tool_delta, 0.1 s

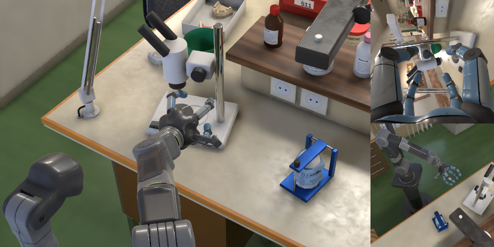R -40 1045 1090, 34 33 88, -76 64 6, 79, tips 0 -48 147, 48 0 147, 0 48 147, -48 0 147. Camera 1295, -4 70 71, 100 6 0

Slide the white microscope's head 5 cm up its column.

R496503507502498500501t500500501i500500500m500501500r499500500
